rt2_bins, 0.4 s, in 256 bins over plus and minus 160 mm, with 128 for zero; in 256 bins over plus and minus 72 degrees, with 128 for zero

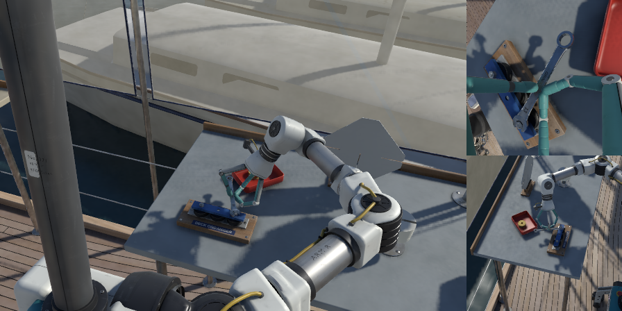R 605 -77 26, -16 44 -88, 29 -83 -47, 4, tips 0 -17 167, 4 0 166, -3 1 166. Camera -216 -291 855, 77 20 -61, 28 -96 4

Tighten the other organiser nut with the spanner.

0 131 112 127 128 128 99 244 128 128 128 128 128 128 128 128 128
